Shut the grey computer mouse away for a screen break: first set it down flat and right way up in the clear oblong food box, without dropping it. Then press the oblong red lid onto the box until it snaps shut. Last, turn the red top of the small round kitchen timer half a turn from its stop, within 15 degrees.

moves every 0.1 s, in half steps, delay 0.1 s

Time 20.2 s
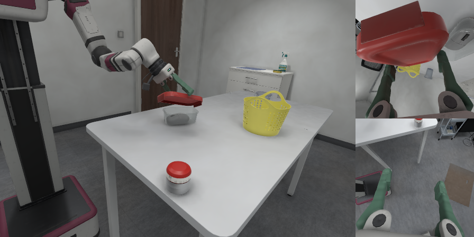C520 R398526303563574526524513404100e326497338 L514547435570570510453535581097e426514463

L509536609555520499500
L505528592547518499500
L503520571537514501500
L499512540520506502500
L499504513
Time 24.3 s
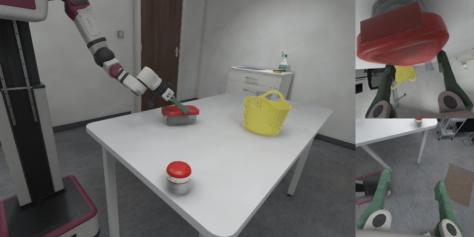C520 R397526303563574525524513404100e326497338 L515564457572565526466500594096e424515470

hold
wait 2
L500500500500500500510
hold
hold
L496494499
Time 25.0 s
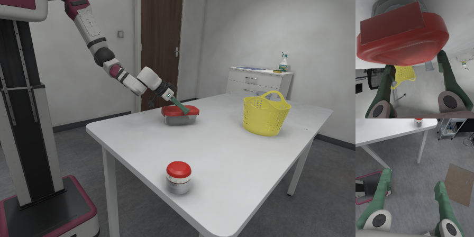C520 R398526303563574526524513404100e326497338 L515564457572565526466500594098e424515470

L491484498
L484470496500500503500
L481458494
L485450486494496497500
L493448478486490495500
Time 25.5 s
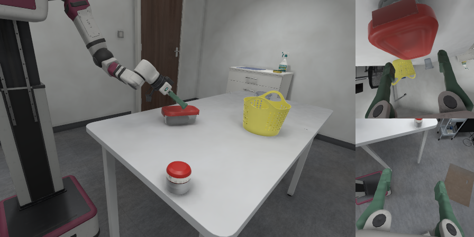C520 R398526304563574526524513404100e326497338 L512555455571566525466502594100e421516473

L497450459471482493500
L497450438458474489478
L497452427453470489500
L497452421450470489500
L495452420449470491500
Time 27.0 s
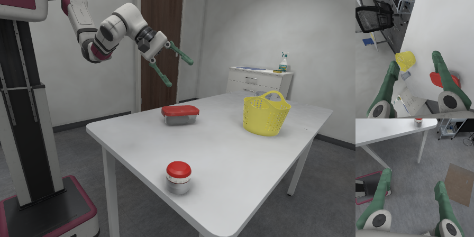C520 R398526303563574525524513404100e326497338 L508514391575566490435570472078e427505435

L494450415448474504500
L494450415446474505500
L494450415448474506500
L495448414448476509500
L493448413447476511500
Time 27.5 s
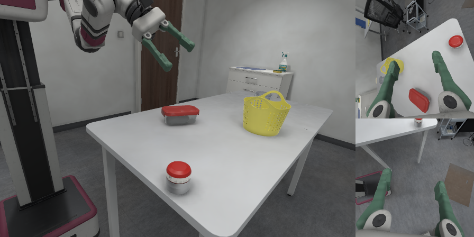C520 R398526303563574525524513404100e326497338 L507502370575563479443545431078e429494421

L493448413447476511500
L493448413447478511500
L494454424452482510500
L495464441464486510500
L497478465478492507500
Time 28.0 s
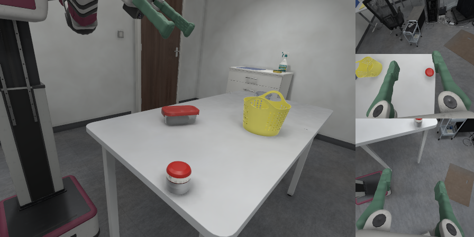C520 R398526303563574525524513404100e326497338 L505489349574558467456504410078e430481410

hold
hold
hold
L501500501500500500500
hold
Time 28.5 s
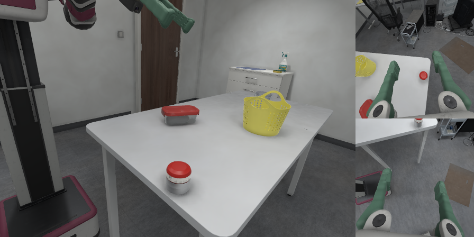C520 R398526303563574526524513404100e326497338 L505488347574558465457500410078e430480410

hold
R500506500e500506500 L500504500e500506500
R500514500e500516500 L500514500e500516500
R500524500e500524500 L500524500e500524500
R500530500e500532500 L500530500e500532500
R500538500e500540500 L500538500e500540500
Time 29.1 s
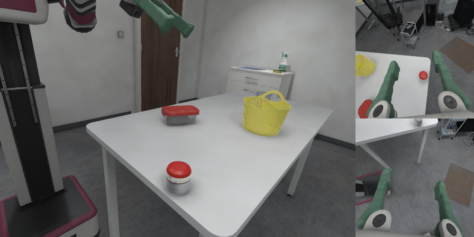C520 R398531303563574525524513404100e326502338 L505493347574557465457500410078e430485410

R500546500e500544500 L500546500e499546501
R500552500e500546503 L500552500e499548501
R500552500e500546503 L500552500e499548501
R500548500e500544503 L500548500e499546501
R500542500e500542500 L499544501e499544501
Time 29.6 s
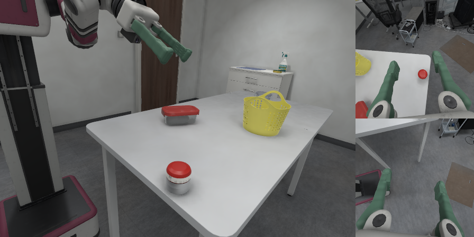C520 R398543303563574526524513404100e327515339 L505505347574557465457500410078e429497410

R499540501e500542500 L499540501e500542500
R499542501e500542500 L500540500e500542500
R500540500e500542500 L500540500e500540500
R500540500e500540500 L501540501e500542500
R500538500e500540500 L501540501e500540500
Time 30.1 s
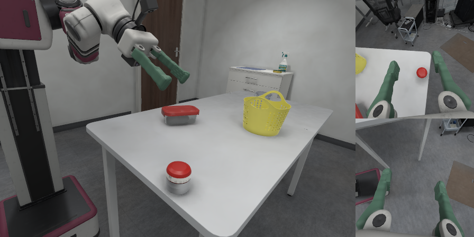C520 R398555303563574526524513404100e326526339 L505517347574557465457500410078e429509410

R500542500e500540500 L500542500e500540500
R500540500e500540500 L500540500e500540500
R500538500e500540500 L499538501e500540500
R500536500e500540500 L499536501e500540500
R500540500e500542500 L500540500e500540500
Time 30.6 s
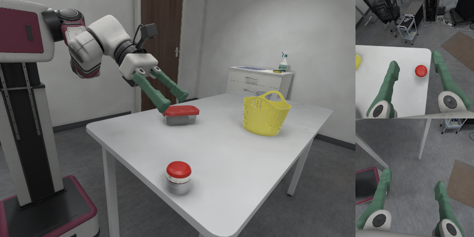C520 R398567303563574526524513404100e327537339 L505529347574557465457500410078e429520410

R500542500e500542500 L500542500e500542500
R500544500e500542500 L500542500e500542500
R500542500e500542500 L500542500e500542500
R499540501e500542500 L500540500e500542500
R499538501e500542500 L500540500e500540500
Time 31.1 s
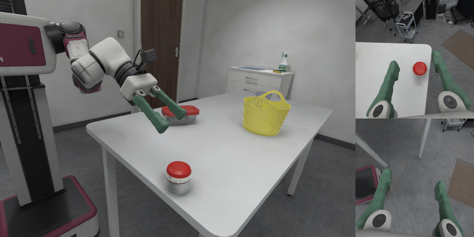C520 R398579303563574526524513404100e326549339 L505541347574557465457500410078e429532410

R500540500e500540500 L500540500e500540500
R500540500e500540500 L500540500e500542500
R501540501e500542500 L500540500e500542500
R500542500e500542500 L500540500e500542500
R500540500e500542500 L499540501e500542500
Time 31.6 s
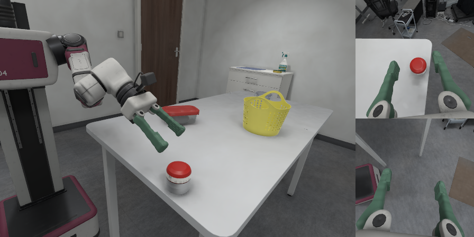C520 R398590304563574526524513404100e326560339 L505552347574557465457500410078e429543410

R500536500e499540499 L499536501e500540500
R500528500e498538496 L500530500e501536499
R500520500e499526499 L500520500e501524499
R500512500e500514500 L500510500e500512500
R499504501
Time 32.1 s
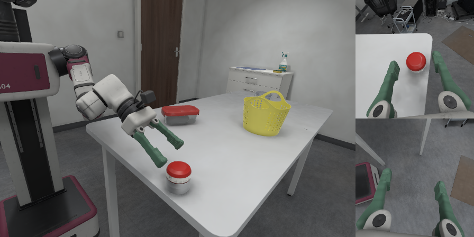C520 R398597303563574525524513404100e326568338 L505559347574557465457500410078e430551410

hold
hold
hold
L510514498
L521526495
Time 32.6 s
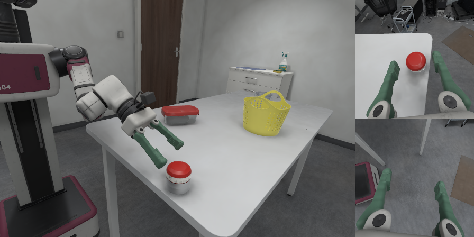C520 R397597303563574525524513404100e326568338 L506560347574557465457500410078e430551410

L531534490
L531538487
L524532489
L517522494
L508510497
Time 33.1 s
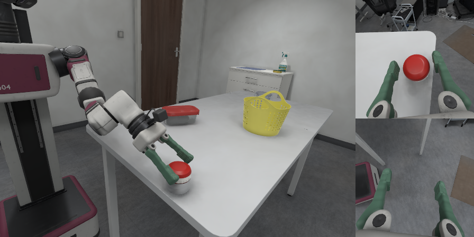C520 R398597303563574525524513404100e326568338 L513569344574558465458500409078e433545408

hold
hold
L500500500500500500473
hold
hold
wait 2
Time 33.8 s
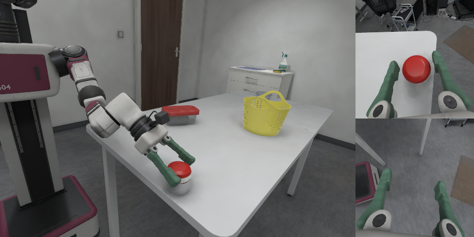C520 R398597303563574526524513404100e326568338 L513569344574557465458500409071e433544408

hold
hold
hold
hold
L500500500500500500491
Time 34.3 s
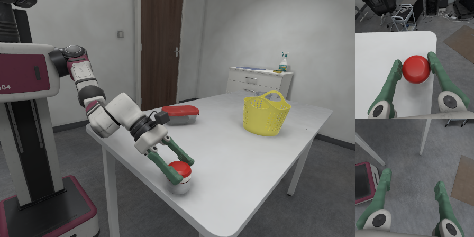C520 R397597303563574526524513404100e326568338 L513569344574557465458500409059e433544408

hold
hold
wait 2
L500512500
L499520499500502500500
L499524499501512501500
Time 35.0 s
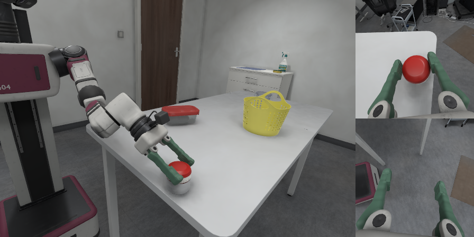C520 R397597304563574525524513404100e326568338 L513569344574557464457500410059e433544408

L499524499500526503500
L499524499500540503500
R504502498 L499524499503548503500
L499524499503552503500
L499524499501552501500
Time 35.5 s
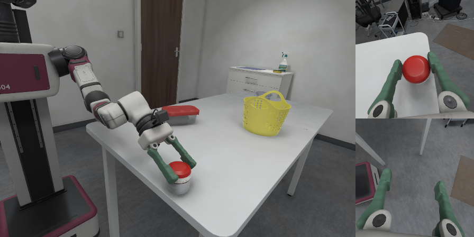C520 R397597304563573525524513404100e326568338 L512569343559557442430500428059e438551416

L499524499501552501500
L497526500503552503500
R503504497 L499526501504544501500
R503504497 L500524503504534501500
L503518503504518501500
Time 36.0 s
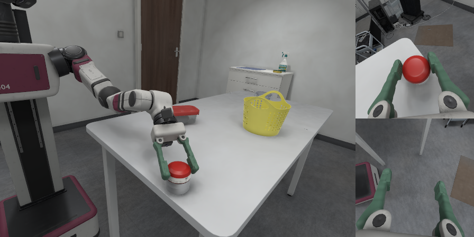C520 R397597304563573525524513404100e326568338 L511569342528556422406500466059e447544422

L504510504504506501515
hold
L503508503501500501500
hold
hold
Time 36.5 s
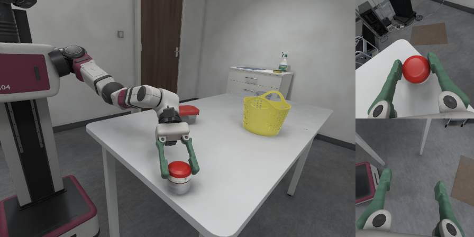C520 R397597303563574526524513404100e326568338 L511569342523557421404500472060e448543422

hold
L500500500
hold
R500500500
hold
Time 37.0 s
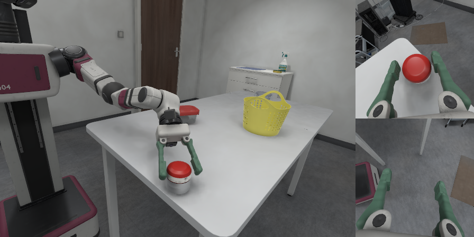C520 R398597303563574526524513404100e326568338 L511570342523558422404500471074e448543422

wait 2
L500498500500496500500
L501496501500482500500
L503496503500466500500
L506496503500448500500
L507498504500434500500
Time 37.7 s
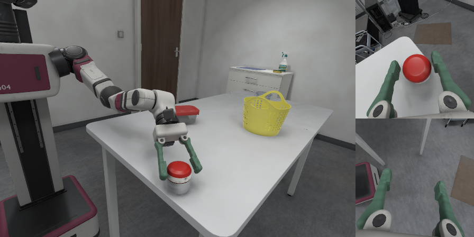C520 R398597304563574525524513404100e326568338 L512569343541558430414499449074e443550420

L506500505501430499500
L504500504500432497478
L503498503500442497500
R499500501 L502498504499454499500
L500498503499474499500
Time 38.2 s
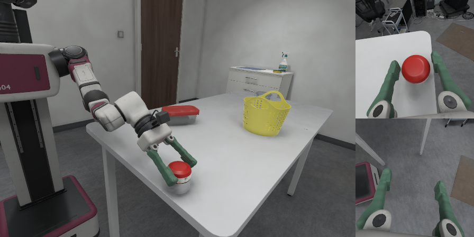C520 R398597303563574525524513404100e326568338 L513569344571558460451500413074e433546409

hold
hold
hold
hold
hold
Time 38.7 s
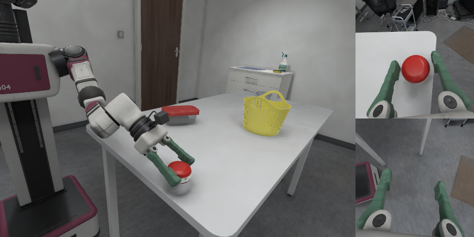C520 R398597304563574526524513404100e326568338 L513569344574557465458500409070e433545408

hold
hold
L500510500
L500520500501502501500
L500522500501512501490
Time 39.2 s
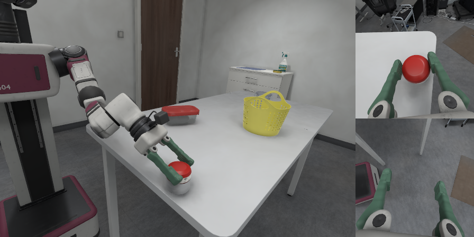C520 R397597304563574525524513404100e326568338 L513569344574557465457500410059e433544408

L499524499503526503500
L499524499503540503500
L499524499503548503500
R504502498 L499524499503552503500
L499524499503552503500
